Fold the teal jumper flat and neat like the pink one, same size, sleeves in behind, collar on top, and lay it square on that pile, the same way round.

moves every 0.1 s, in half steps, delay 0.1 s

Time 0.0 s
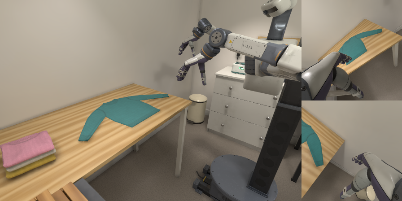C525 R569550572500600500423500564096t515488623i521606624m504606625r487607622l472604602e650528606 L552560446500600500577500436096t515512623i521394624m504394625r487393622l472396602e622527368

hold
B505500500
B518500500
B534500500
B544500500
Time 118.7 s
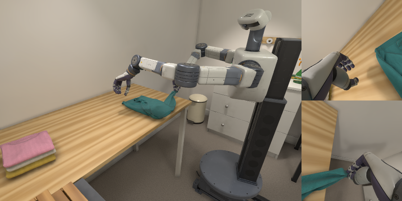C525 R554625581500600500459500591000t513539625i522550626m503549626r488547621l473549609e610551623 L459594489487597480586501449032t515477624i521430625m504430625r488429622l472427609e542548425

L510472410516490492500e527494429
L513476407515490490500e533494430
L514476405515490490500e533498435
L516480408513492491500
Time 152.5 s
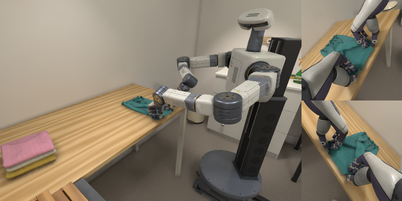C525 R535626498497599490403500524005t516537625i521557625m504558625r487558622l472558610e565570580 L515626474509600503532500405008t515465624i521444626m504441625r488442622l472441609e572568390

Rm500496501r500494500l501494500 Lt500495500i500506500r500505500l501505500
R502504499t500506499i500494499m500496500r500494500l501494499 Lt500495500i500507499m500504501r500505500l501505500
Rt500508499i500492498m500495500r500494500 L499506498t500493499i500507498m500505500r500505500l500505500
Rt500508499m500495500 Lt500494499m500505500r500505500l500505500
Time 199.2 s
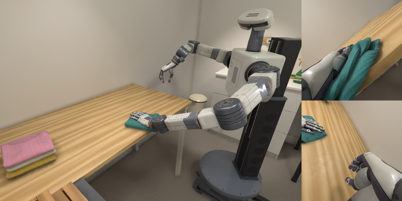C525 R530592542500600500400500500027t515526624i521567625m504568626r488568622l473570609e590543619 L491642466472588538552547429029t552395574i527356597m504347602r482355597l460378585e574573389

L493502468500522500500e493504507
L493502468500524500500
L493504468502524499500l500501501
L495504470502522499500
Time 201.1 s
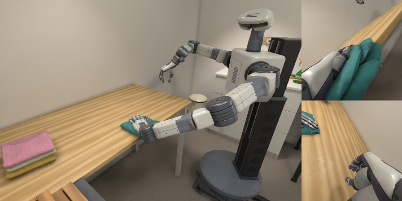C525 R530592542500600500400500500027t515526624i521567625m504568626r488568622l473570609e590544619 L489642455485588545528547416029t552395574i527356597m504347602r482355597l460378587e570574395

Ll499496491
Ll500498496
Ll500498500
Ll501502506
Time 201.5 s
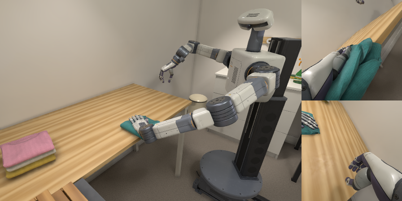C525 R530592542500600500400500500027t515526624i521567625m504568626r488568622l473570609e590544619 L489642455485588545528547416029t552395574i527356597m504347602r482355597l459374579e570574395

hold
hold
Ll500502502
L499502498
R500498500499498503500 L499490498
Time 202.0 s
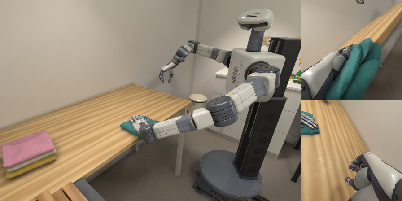C525 R530592542500600500400500500027t515526624i521567625m504568626r488568622l473570609e590544619 L489642455485588544528547416029t552395574i527356597m504347602r482355597l460377585e570574395

R501494502500496507500 L499470498501498502500
R503490505501496512500 L501452497501494502500
R504486507500494514500 L501440497500492500500t502500500
R504486507500492514500 L499442496500484500500t503501500
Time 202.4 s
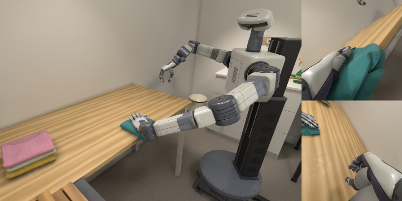C525 R530591543494600500400494497027t515526624i521567625m504568626r488568622l473570609e593544621 L489634454484588544530547417029t552395574i527356597m504347602r482356597l460378586e572568391

R503488505501492512500 L497454495500472500500t503501500
R502488503499494510500 L493464490500464500500
R502488503498494508500 L488470486500462500500
R503490505498492508500 L484472479501462502500
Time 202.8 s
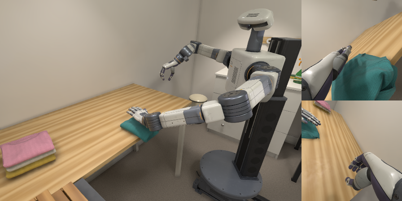C525 R530588544485599499401485492027t515526624i521567625m504568626r488568622l473570609e596545624 L488625452475588539547547425030t555396574i527356597m504347602r482356597l460378586e578561383

R503492505498492508500 L480474477501462502500
R503492505498494508500 L479480476500462500500
R502492503499494510500 L478482474500464500500
R502492503499492510500 L476484471500464500500
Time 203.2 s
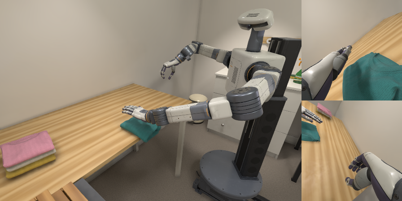C525 R531586545479598497403478487027t515526624i521567625m504568626r488568622l473570609e600546627 L483620447464588531566547442030t555396574i527356597m504347602r482356597l460378586e581557380

R503492505498492508500 L473486470500462500500
R503492505497494509500 L474486472500462500500
R503492505498494511500 L474488472500464500500
R503490505498494511500 L472490473500464500500
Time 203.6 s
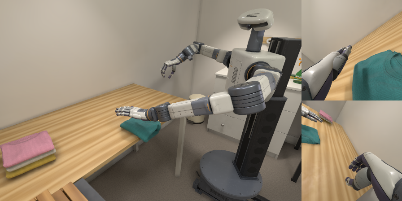C525 R531584546472596494406471482027t515526624i521567625m504568626r488568622l473570609e604547629 L477617440457588520580547463030t555396574i527356597m504347602r482356597l460378586e580551381

R503490505498494511500 L469490475498462501500
R503492505498494511500 L465488475498462501500
R503492508498494511500 L461490473499462498500
R503490508498494511500 L456490474500462500500e474498529
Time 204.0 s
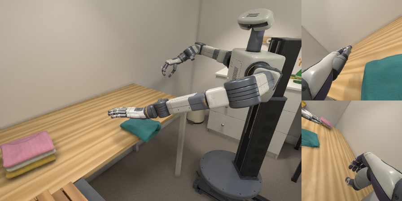C525 R532582547464593491410463478027t515526624i521567625m504568626r488568622l473570609e609549632 L470614433453588508587547487030t555396574i527356597m504347602r482356597l460378586e575548386

R503490505497494509500 L455492475498464501500e471512532
R503492505497494509500 L457496475498466501500
R502494506497496509500 L457498475500468500500
R502494506498496508500 L463498481500474500500
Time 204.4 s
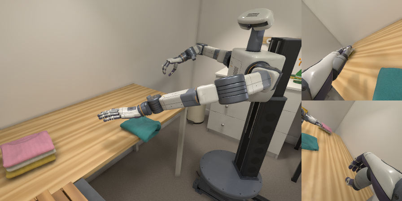C525 R532580548458590488414456475027t515526624i521567625m504568626r488568622l473570609e613550634 L461613427453588495587547511030t555396574i527356597m504347602r482356597l460378586e569550393

R501494504497496507500 L471498485498480501500
L483498489498488501500
L494498494500494500500
L499500498
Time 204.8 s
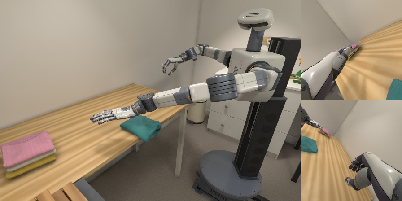C525 R532579549455588485416452474027t515526624i521567625m504568626r488568622l473570609e615551635 L455613424454588489585547522030t555396574i527356597m504347602r482356597l460378586e566551397

hold
hold
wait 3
R498502501
hold
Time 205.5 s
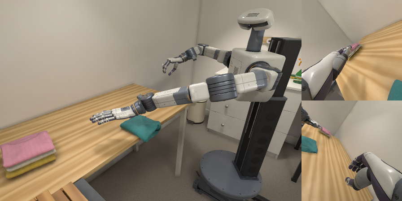C525 R532579549455588486416452474027t515526624i521567625m504568626r488568622l473570609e615551635 L455613424454588489585547522030t555396574i527356597m504347602r482356597l460378586e566551397

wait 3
R501500497 L501500497
R499500496 L503500493 B500500498
R498500494501498502500 L503500491 B500500496
R496500493 L504498488500498500500 B500500495
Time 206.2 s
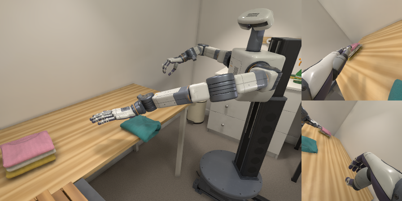C525 R532579548454588486416452474027t515526624i521567625m504568626r488568622l473570609e615551635 L456613424454588489585547522030t555396574i527356597m504347602r482356597l460378586e566551397

R496500491500498500500 L506500484 B500500495
R495500489500496500500 L508500480500496500500 B500500494
R495500484500496500500 L509500477e508490490 B500500492
R493500483500496500500 L510500475500496500500e508490490 B500500491
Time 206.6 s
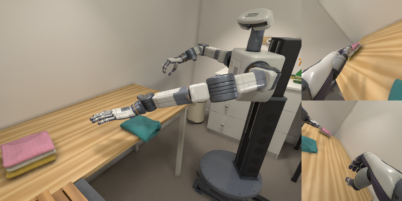C525 R532579548454588486416452474027t515526624i521567625m504568626r488568622l473570609e616551635 L456613424454588489585547522030t555396574i527356597m504347602r482356597l460378586e566550397

R492500484500496500500 L510500472500496500500e512500482 B500500490
R492498481500496500500 L512500468500496500500e513502480 B500500489
R492500477500496500500 L513500465500494500500 B500500488
R492502477500494500500 L515502461499494498500 B500500487
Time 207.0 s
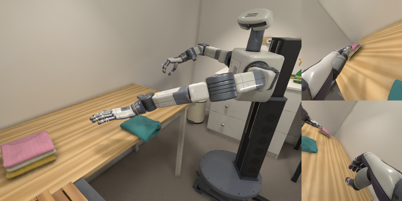C525 R532579548454588486416452474027t515526624i521567625m504568626r488568622l473570609e616550635 L456612424454588489585547522030t555396574i527356597m504347602r482356597l460378586e565550396

R491500475500494500500 L515500461500494500500 B500500486
R490500473500494500500 L516500456500494500500 B500500485
R487500470500494500500 L517500453500494500500 B500500484
R487498470500492500500 L518500452500494500500 B500500483
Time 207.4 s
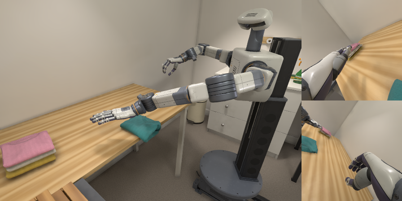C525 R532579548454588486416452474027t515526624i521567625m504568626r488568622l473570609e616550634 L456613424454588489585547522030t555396574i527356597m504347602r482356597l460378586e565550394

R486498468500492500500e474490486 L519500449500492500500e520496472 B500500482
R488500467500492500500 L520498446500492500500e523494473 B500500481
R487500466500492500500 L521500445500492500500e524494472 B500500481
R486500464500492500500 L522502442500492500500e528502467 B500500480
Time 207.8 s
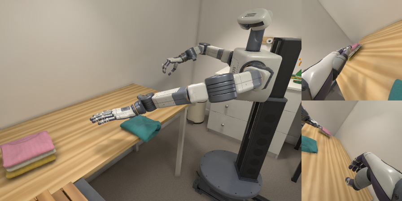C525 R532579548454588486416452473027t515526624i521567625m504568626r488568622l473570609e618549633 L456612424454588489585547522030t555396574i527356597m504347602r482356597l460378586e564549393

R486500461500492500500 L522500440500492500500e528502467 B500500479
R486500461500492500500 L524500439500492500500 B500500479
R485500462498492501500 L524500439500490500500 B500500478
R485500459498490501500 L525500436500490500500 B500500477
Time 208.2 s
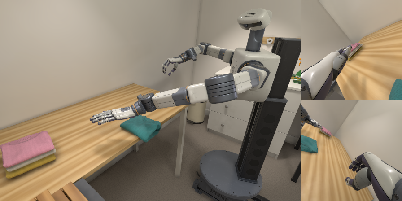C525 R532579548454588486416452473027t515526624i521567625m504568626r488568622l473570609e619548632 L456613423454588489585547522030t555396574i527356597m504347602r482356597l460378586e564550392

R484500458500490500500 L525500436500490500500 B500500477
R484500458500490500500 L525500433500490500500 B500500477
R484500458500490500500 L526500430499490498500 B500500477
R484500458500490500500 L527500432499492498500 B500500476
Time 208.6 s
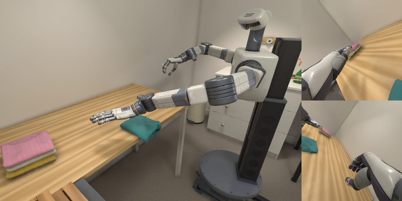C525 R532579548454588485416452474027t515526624i521567625m504568626r488568622l473570609e621548631 L456613423454588488585547523030t555396574i527356597m504347602r482356597l460378586e564552391

R483500456500490500500 L527498432500490500500e539504465 B500500476
R483500456500490500500 L526500430500490500500e538504467 B500500475
R483500456500492500500 L526500430500490500500e540506466 B500500475
R483500456500490500500 L527502429500490500500e543508467 B500500475
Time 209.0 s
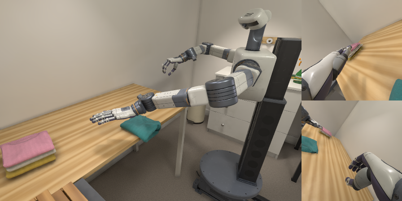C525 R532579548454588486416452474027t515526624i521567625m504568626r488568622l473570609e624548629 L456613423454588488585547522030t555396574i527356597m504347602r482356597l460378586e564553391

R483498456500490500500 L527500429500490500500e543512464 B500500476
R485500455500490500500 L529500431500490500500e544516466 B500500476
R483500456500490500500 L527500429500490500500 B500500475
R483500456500490500500 L526498430500490500500 B500500475
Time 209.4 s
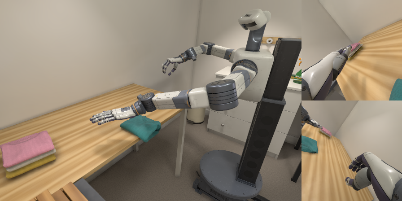C525 R532579548455588486416452473027t515526624i521567625m504568626r488568622l473570609e626547627 L456613423454588488585547522030t555396574i527356597m504347602r482356597l460378586e565556390

R483500456500490500500e468492478 L526500430500490500500 B500500476
R484500458500490500500e472492480 L527500432500490500500 B500500476
R484500458500490500500e472494480 L527500432500490500500 B500500476
R484500458498490501500e468500478 L526500435500490500500 B500500477
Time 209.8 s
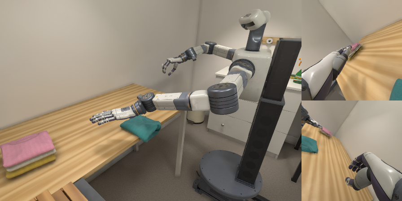C525 R532579548455588486416453473027t515526624i521567625m504568626r488568622l473570609e629546625 L456613423454588489585547522030t555396574i527356597m504347602r482356597l460378586e567560390

R484498458498490501500e470498479 L525500436500490500500e543518474 B500500477
R485500459500492500500 L525502436500490500500e544520476 B500500477
R486502461500492500500 L524502439500492500500 B500500478
R485500462500492500500 L524500439500492500500 B500500479
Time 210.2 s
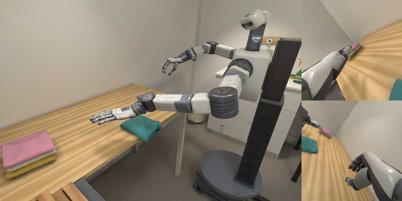C525 R532579548455588486416452474027t515526624i521567625m504568626r488568622l473570609e631545622 L456613423454588488585547523030t555396574i527356597m504347602r482356597l460378586e568563391

R485500462500492500500 L524500439500492500500 B500500479
R486498464500492500500 L522500442500492500500 B500500480
R487500466500492500500 L521500445500492500500 B500500481
R488500467500492500500 L521500448500492500500 B500500481
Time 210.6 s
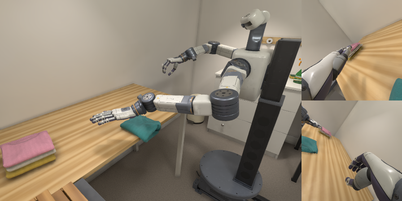C525 R532579548455588485416452474027t515526624i521567625m504568626r488568622l473570609e633544620 L456613423454588489585547522030t555396574i527356597m504347602r482356597l460378586e570566393

R489500469500492500500 L519500449500492500500e532514486 B500500482
R489500469501492502500 L517500453500492500500e530514487 B500500483
R488500472501494502500 L517500453500494500500e530510487 B500500484
R488500472500494500500 L517500457500494500500e528506488 B500500485
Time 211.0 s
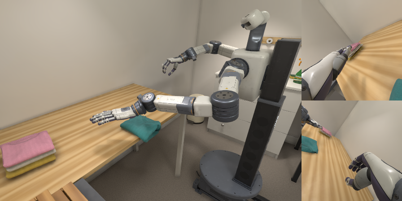C525 R532579548454588486416452473027t515526624i521567625m504568626r488568622l473570609e635544618 L456613423454588489585547522030t555396574i527356597m504347602r482356597l460378586e571568394

R491500475500494500500 L517500460500494500500e527508490 B500500486
R492500477500494500500 L513500462500494500500e521502491 B500500486
R491500479 L513500465500494500500e521502491 B500500487
R491500479500496500500 L512500468e517504493 B500500489
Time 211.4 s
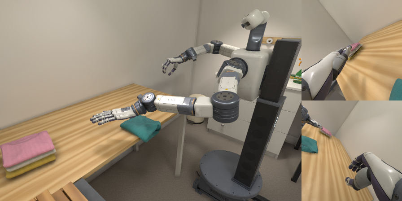C525 R532579548454588486416452473027t515526624i521567625m504568626r488568622l473570609e637543616 L456613423454588489585547523030t555396574i527356597m504347602r482356597l460378586e572569396

R492500481500496500500 L510500472500496500500 B500500490
R495500484500496500500 L510500475500496500500 B500500491
R496500486 L507500478 B500500492
R495500489500498500500 L507500481500498500500 B500500494
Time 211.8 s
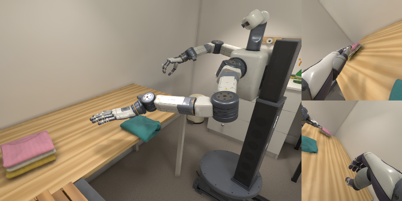C525 R532579548454588486416452474027t515526624i521567625m504568626r488568622l473570609e638543614 L456613423454588489585547522030t555396574i527356597m504347602r482356597l460378586e573570397

R496500491500498500500 L506500484 B500500495
R497500492500498500500 L506500487500498500500 B500500495
R498500494 L503500491
R498500497500498500500 L501500494500498500500 B500500498
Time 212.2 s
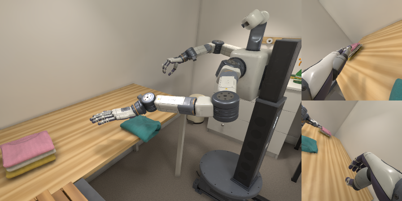C525 R532579548454588486416452474027t515526624i521567625m504568626r488568622l473570609e638543614 L456613423454588489585547522030t555396574i527356597m504347602r482356597l460378586e573570397

L501500494
hold
hold
hold
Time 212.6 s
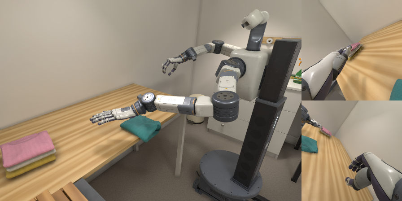C525 R532579548454588486416452473027t515526624i521567625m504568626r488568622l473570609e638542614 L456612423454588489585547522030t555396574i527356597m504347602r482356597l460378586e573570397

hold
L500498500
R500498500e502500499 Le502508499
Re502502496 Le502516499
Re504504495 Le502522499
Re504504495 Le502522499
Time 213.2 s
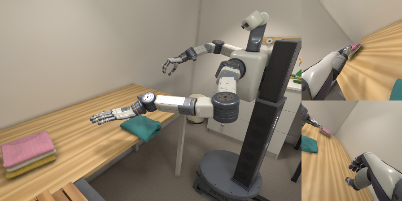C525 R532579548455588486416452473027t515526624i521567625m504568626r488568622l473570609e639543613 L456612423454588489585547523030t555396574i527356597m504347602r482356597l460378586e574573397

Re504506495 Le502526499
Re506506494 Le502526499
Re506508494 Le501528497
Re506510494 Le499530498
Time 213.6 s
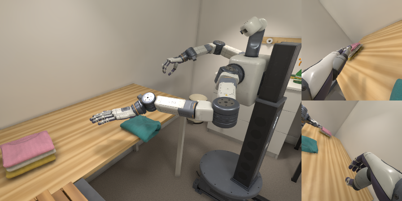C525 R532579548454588486416452473027t515526624i521567625m504568626r488568622l473570609e640545612 L456612423454588489585547523030t555396574i527356597m504347602r482356597l460378586e574578397

Re504512492 Le499530498
Re504512492 Le499532498
R500500500e506512494 L500500500e500528500
R500500500e504512495 Le498524501
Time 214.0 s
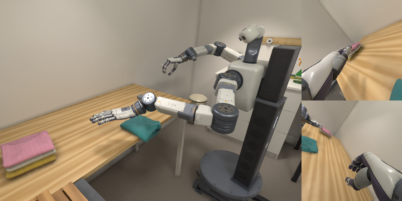C525 R532579548455588486416452473027t515526624i521567625m504568626r488568622l473570609e641547611 L456612423454588489585547522030t555396574i527356597m504347602r482356597l460378586e574585397

Re502510496 Le498518501
hold
R500502500 L500502500
L500502500
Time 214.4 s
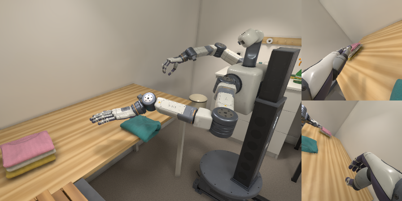C525 R532579548454588486416452473027t515526624i521567625m504568626r488568622l473570609e641548610 L456612423454588489585547522030t555396574i527356597m504347602r482356597l460378586e574587397

hold
hold
R500500500 L486502490500498500500
L471502481
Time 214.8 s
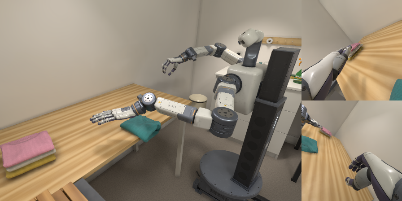C525 R532579548454588486416452473027t515526624i521567625m504568626r488568622l473570609e641548610 L456612423454588489585547523030t555396574i527356597m504347602r482356597l460378586e573587397

L455502472499496498500
L446502466501496497500
L436504461502494499500e455496523
L429506458500494500500e445496529
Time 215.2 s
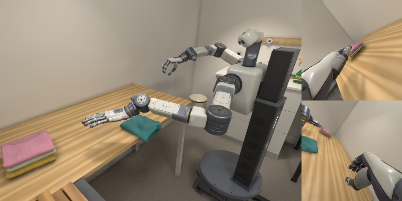C525 R532579548454588486416452473027t515526624i521567625m504568626r488568622l473570609e641549610 L446613416456589488585546525030t555396574i527356597m504347602r482356597l460378586e565585401

L427508459499494498500e439492535
L426508460499494498500e438486541
L425510463499494498500e437488549
L426512465499492498500
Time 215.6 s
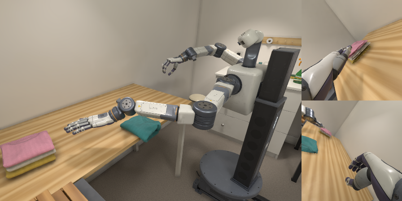C525 R532579548454588486416452473027t515526624i521567625m504568626r488568622l473570609e641549610 L430615407458590486585544529030t555396574i527356597m504347602r482356597l460378586e551583409

L431516469502492499500
L439520473
L450518478499496498500
L461512485
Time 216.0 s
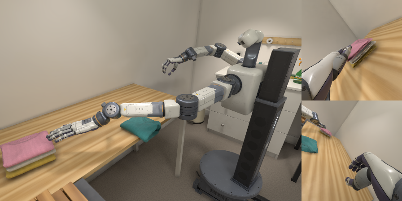C525 R532579548454588486416452473027t515526624i521567625m504568626r488568622l473570609e641549610 L416618401460591485584542533030t555396574i527356597m504347602r482356597l460378586e537580425

L478504493498498501500
hold
hold
hold
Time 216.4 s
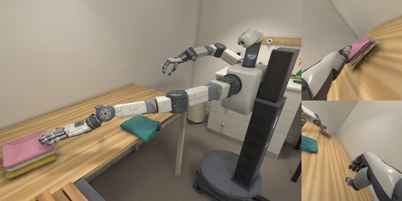C525 R532579548454588486416452473027t515526624i521567625m504568626r488568622l473570609e641549610 L412619399460591484584543534030t555396574i527356597m504347602r482356597l460378586e533580430

L498502501
L498506501
L500510500
L500512500
